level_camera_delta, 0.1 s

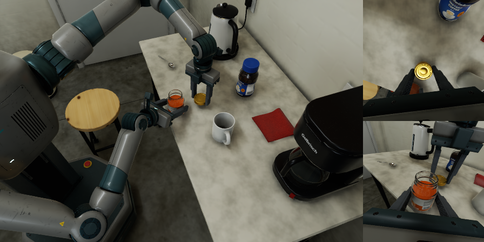R -37 780 684, 54 45 71, 80 0 -60, 71. L 61 772 709, 0 100 0, 78 0 -62, 60. Camera 814, -2 79 61, 100 3 0

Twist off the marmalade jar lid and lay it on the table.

R500499500500500500490 L500522500500500499490
